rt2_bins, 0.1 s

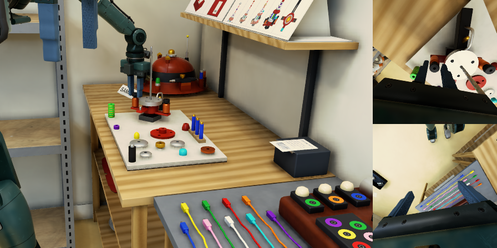R 381 -169 1176, 0 0 -100, 0 100 0, 110. L 185 732 865, 1 0 -100, 90 -44 1, 31. Base. Camera 659 -739 1273, -18 93 -32, 98 20 4

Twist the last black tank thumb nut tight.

0 128 128 128 128 128 128 0 128 128 128 128 129 131 182 128 128 128
